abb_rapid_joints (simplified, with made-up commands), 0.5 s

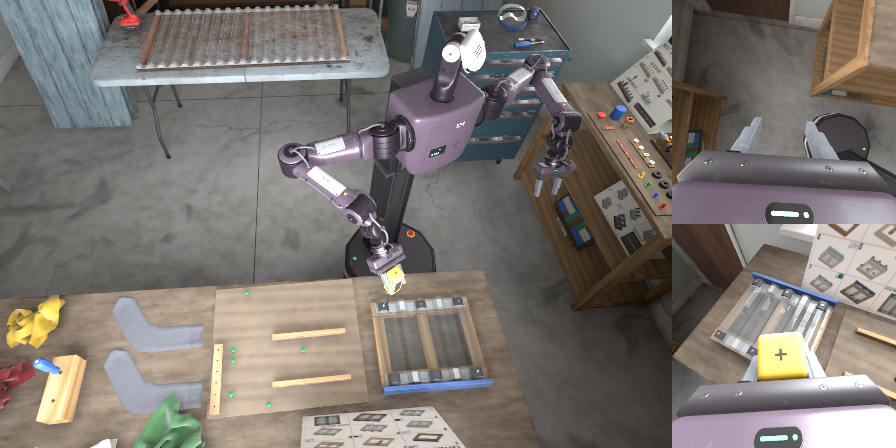R joints 106 108 -109 132 -48 -15 98, 447 -371 248, 66 10 -75, 14 -99 -1, 42. L joints 90 110 -95 132 -64 -5 91, 355 386 204, 35 -12 -93, -34 -94 -1, 62. Torso joints 788. Base. Camera 868 -822 1404, -51 27 -82, 45 89 2
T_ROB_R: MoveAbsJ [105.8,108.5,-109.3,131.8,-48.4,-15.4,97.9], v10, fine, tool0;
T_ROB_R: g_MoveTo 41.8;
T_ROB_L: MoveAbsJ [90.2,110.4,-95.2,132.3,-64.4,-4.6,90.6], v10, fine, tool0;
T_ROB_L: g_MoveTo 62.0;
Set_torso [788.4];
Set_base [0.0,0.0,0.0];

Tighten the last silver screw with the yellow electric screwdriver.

T_ROB_R: MoveAbsJ [105.3,110.3,-108.5,131.3,-48.5,-14.1,96.4], v30, fine, tool0;
T_ROB_R: g_MoveTo 32.3;
T_ROB_L: MoveAbsJ [90.2,110.4,-95.2,132.3,-64.3,-4.6,90.5], v10, fine, tool0;
Set_base [0.1,0.1,0.0];
